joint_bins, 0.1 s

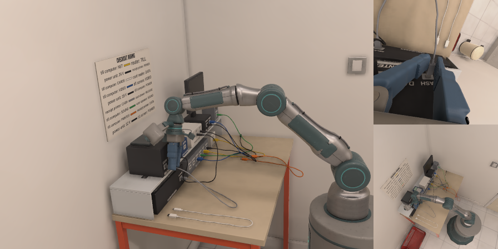R joints -15 40 59 17 78 5, 672 247 989, -2 30 -95, -11 95 30, 14. Torso joints 32. Base. Camera -30 1352 1594, 46 -83 -31, -88 -46 -8

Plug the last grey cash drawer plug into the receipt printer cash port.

128 128 127 128 128 128 1 128 128 128 128
